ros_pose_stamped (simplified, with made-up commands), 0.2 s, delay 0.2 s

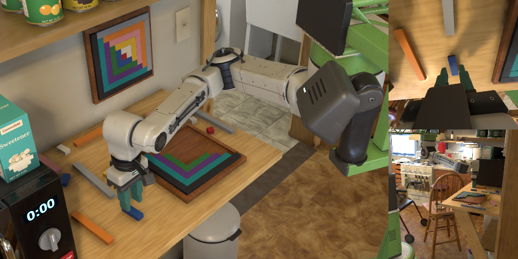R 732 -203 1042, 0 0 -100, -86 -52 0, 30. Base. Camera 878 679 1921, -27 -75 -60, -94 34 0
pose: {position: {x: 0.7317, y: -0.2034, z: 1.0417}, orientation: {x: -0.871, y: 0.491, z: 0.000, w: 0.002}}
gripper: {position: 0.0296}
base: {forward: 0.0000, left: 0.0000, turn_left: 0.000}

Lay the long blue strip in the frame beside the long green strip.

pose: {position: {x: 0.7321, y: -0.2034, z: 1.0196}, orientation: {x: -0.873, y: 0.487, z: 0.000, w: 0.002}}
base: {forward: 0.0001, left: -0.0001, turn_left: 0.000}
